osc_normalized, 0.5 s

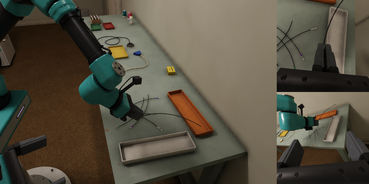R 492 -317 262, 79 59 -18, 54 -80 -27, 94. L 695 -56 131, 71 5 -70, 15 -98 8, 3. Camera 666 -550 644, 5 77 -64, 100 -5 1

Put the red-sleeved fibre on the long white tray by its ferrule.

[0.000, 0.000, 0.000, 0.000, 0.000, 0.000, -1.00, -0.076, -0.375, -0.082, 0.007, 0.208, 0.472, 1.00]
